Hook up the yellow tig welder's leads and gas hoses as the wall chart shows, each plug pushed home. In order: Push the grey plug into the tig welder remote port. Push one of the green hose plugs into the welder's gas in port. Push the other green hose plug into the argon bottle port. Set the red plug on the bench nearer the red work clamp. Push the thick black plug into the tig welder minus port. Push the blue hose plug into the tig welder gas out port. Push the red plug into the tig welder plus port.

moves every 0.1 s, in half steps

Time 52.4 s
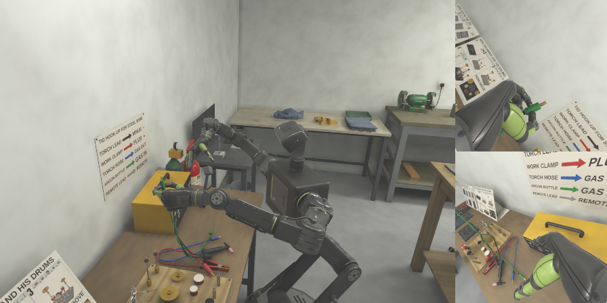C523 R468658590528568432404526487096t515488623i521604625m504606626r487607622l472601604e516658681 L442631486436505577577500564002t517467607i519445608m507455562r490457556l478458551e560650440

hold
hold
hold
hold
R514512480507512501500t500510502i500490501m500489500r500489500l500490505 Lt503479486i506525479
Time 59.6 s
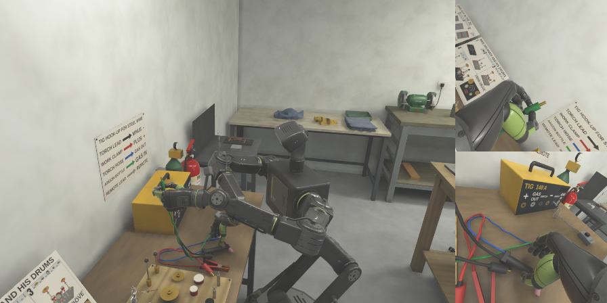C523 R489719525476596487452500588045t515517625i521577626m504577625r487578621l472580609e491650576 L442631485436505577577500564002t517466607i519444609m507455562r490457556l478458551e560650440

hold
hold
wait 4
R500520504501500497500t500502500i500499500r500498500l500498500e491528500
R497540508503498496500t500506499i500497499m500498499e483552502
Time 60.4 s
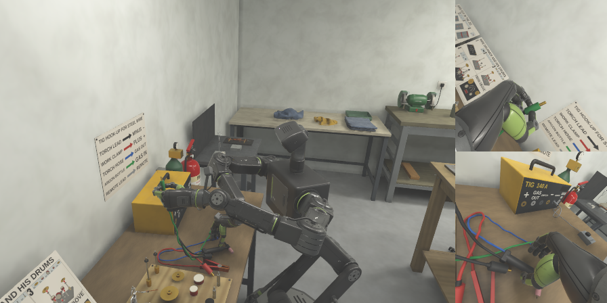C523 R489722526477596487452500588044t515518625i521577626m504577625r487577621l472579609e491652576 L442631485436505577577500564002t517466607i519444609m507455562r490457556l478458551e560650440

R497546508503498496500t500501500i500499500m500499500r500498500e483562502
R498540505501498497500i500499500m500498500e486560503
R502538504e491554500
R502532504t500499500e495550498
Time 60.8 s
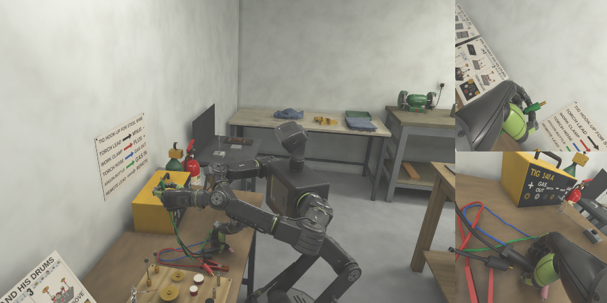C523 R488731526479597488451500587042t515519625i521575625m504575625r487576621l472578609e487665577 L442631485436505577577500564002t517466607i519444609m507455562r490457556l478458551e560650440

R502518504e495534503
R502502504500500500500
R501498502
hold
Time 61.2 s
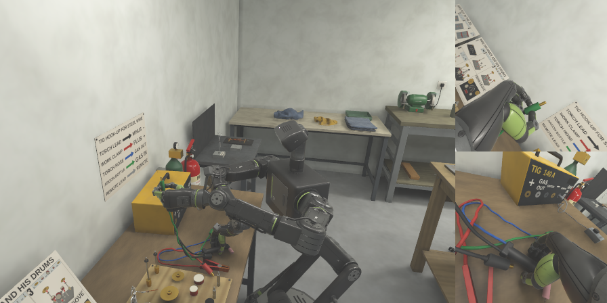C523 R488733526479597488451500587042t515518625i521575625m504575625r487576621l472578609e487669577 L442631485436505577577500564002t517466607i519444609m507455562r490457556l478458551e560649440

hold
Rt500504500i500496500m500497500r500497500l500497500
Rt500505500i500495500m500495500r500495500l500495500
Rt500505500i500495500m500495500r500495500
Rt500505500i500495500m500495500r500495500l500495500
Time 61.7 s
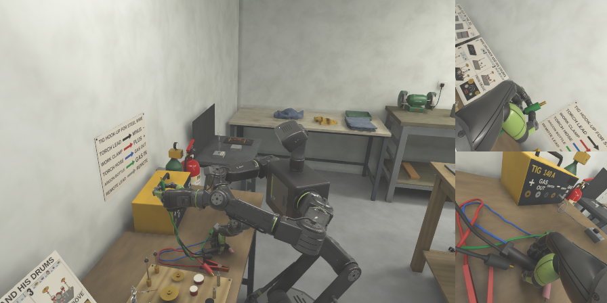C523 R488733526479597488451500587032t515523625i521570625m504570625r487571621l472574609e487669577 L442631485436505577577500564002t517466607i519444609m507455562r490457556l478458551e560649440

Rt500505500i500495500m500495500r500495500l500495500
Rt500505500i500495500m500495500r500495500l500495500
Rt500505500i500495500m500495500r500495500l501495500
Rt500505500i500495500m500495500r500495500l501495500
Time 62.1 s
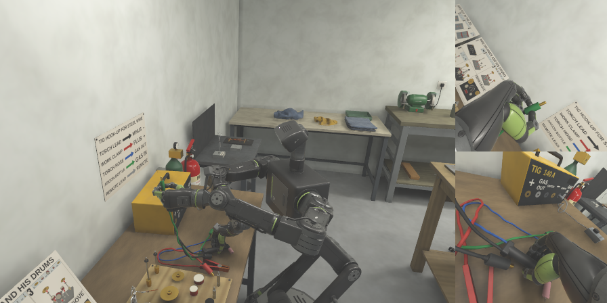C523 R488733526479597488451500587021t515528625i521564626m504564625r487565622l472567609e487669577 L442631485436505577577500564002t517466607i519444609m507455562r490457556l478458551e560649440

Rt500500499i500495500m500495500r500495500l500495500
Ri500499500m500495500r500495500l500495500
Rt500506498i500497499m500499499r500494500l500494500
Rt502522494i500492497m500498498
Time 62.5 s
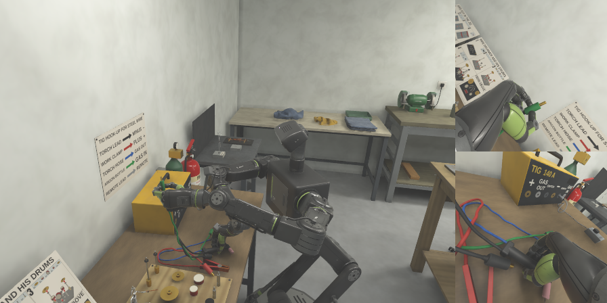C523 R488733526479597488451500587018t515528624i521561625m504561625r487559622l472560609e487669577 L442631485436505577577500564002t517466607i519444609m507455562r490457556l478458551e560649440

Rt503533488i499485494m500495497r501496499
Rt504536485i499482493m500492497r501494498
Ri499481492r501493497
Rt503532486
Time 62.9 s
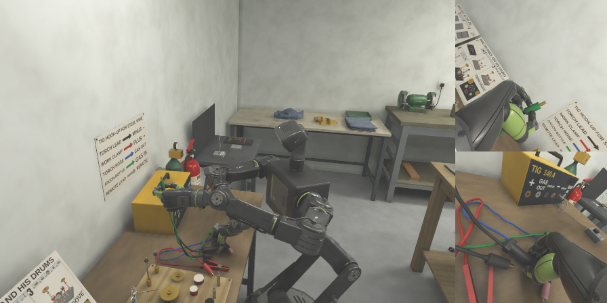C523 R488733526479597488451500587013t517532624i521561625m504560625r487559622l473559609e487669577 L442631485436505577577500564001t517466607i519444609m507455562r490457556l478458551e560649440

hold
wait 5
Rt501532486
hold
hold
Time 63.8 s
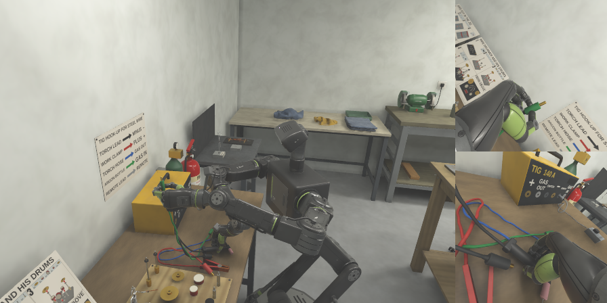C523 R488733526479597488451500587014t516532624i521561625m504560625r487559622l473559609e487669577 L442631485436505577577500564001t517466607i519444609m507455562r490457556l478458551e560649440

hold
R506486508 L509488518
R510476515 L518478531501500502500
R510472520499502503500 L522472540
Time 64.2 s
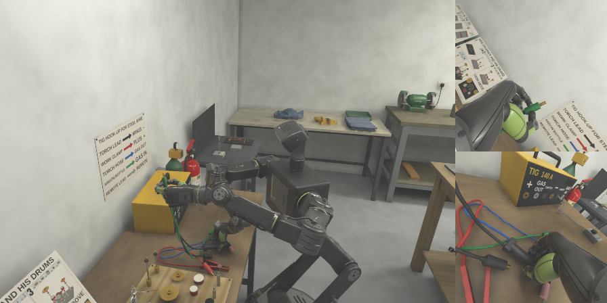C523 R489730528479597488451500587014t516532624i521561625m504560625r487559622l473559609e486668578 L444629489436504577577500564001t517466606i519444609m507455562r490457556l478458551e560649440

R512474523 L521474539501502502500
R514478524499504503500 L520472537501502502500
R515482526498504505500 L519474535501502502500
R515488530496506506500t500532486e498484510 L520474537503502501500
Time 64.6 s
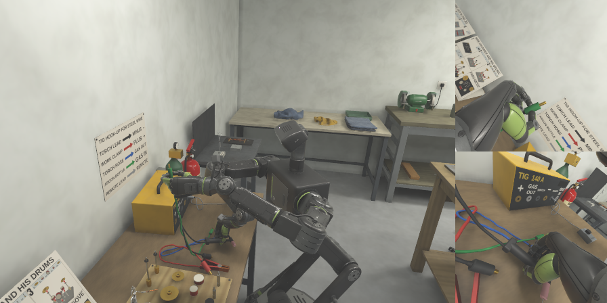C523 R492726533475596487453499588014t516532624i521561625m504560625r487559622l473559609e485665581 L448624496437502577577500563001t517466606i519444609m507455562r490457556l478458551e560648441

R516492532497508508500e498482510 L520474537504500503500
R518494531497508508500e499488507 L520474537
R518492531495506509500e499490507 L520472537501502502500
R518494531495508509500e500490504 L520474537501502502500
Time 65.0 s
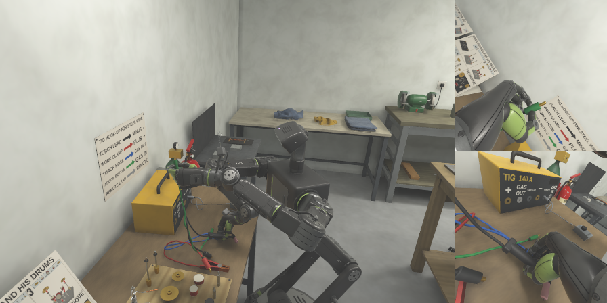C523 R495725539468594485458500591014t516532624i521561625m504560625r487559622l473559609e485662583 L452618503437500578578500563001t517466606i519444609m507455562r490457556l478458551e560647442

R518494531497508508500e498492505 L520474537
R517494530496508506500e500490504 L520474537501500502500
R516494528496506506500e500490504 L519476533501500502500
R510496520 L512484523501502502500
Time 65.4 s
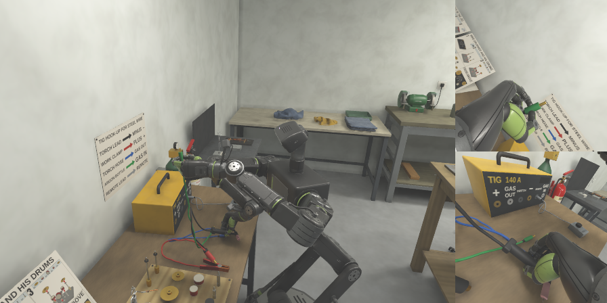C523 R498724545462591485462500593014t516532624i521561625m504560625r487559622l473559609e485660584 L456614510437498578578500563001t517466606i519444609m507455562r490457556l478458551e559644443

R504496509501502502500
hold
hold
Rt499531486m501493497r501493497
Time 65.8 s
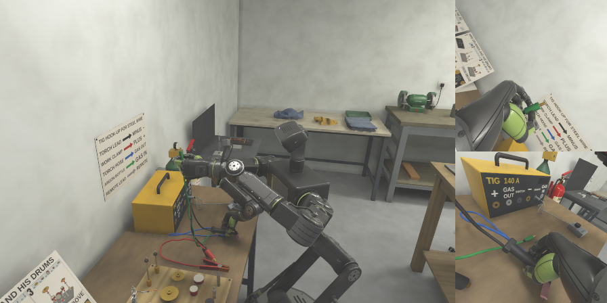C523 R498724545462591485463499593014t516532624i521561625m504560625r487559622l473559609e485660584 L455614510438498578578500562001t517466606i519444609m507455562r490457556l478458551e558644444

hold
R504498503 L505496506
L505496506t501480486i506526478
hold
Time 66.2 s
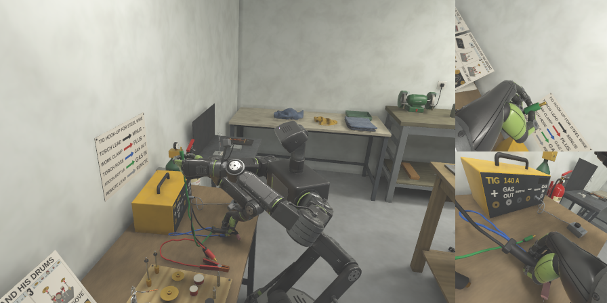C523 R498724545462591485463499593014t515532624i521561625m504560625r488559622l473559609e485660584 L456613510438498578578500562001t516466606i519444609m507455562r490457556l478458551e558644444

L502496504
hold
hold
hold
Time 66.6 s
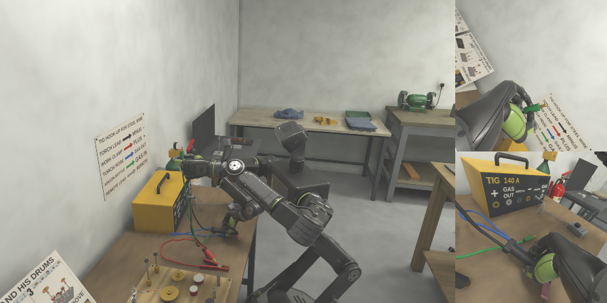C523 R498724545462591485463499593014t515532624i521561625m504560625r488559622l473559609e485660584 L456613510438498578578500562001t514466606i519444609m507455562r490457556l478458551e558644444

hold
hold
hold
hold
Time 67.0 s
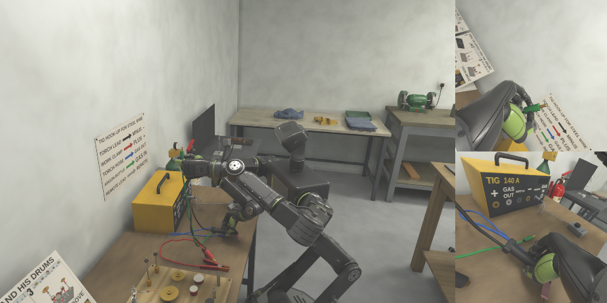C523 R498724545462591485463499593014t515532624i521561625m504560625r488559622l473559609e485660584 L456613510438498578578500562001t514466606i519444609m507455562r490457556l478458551e558644444

hold
R501498502498500501500 Lt505481487
hold
hold
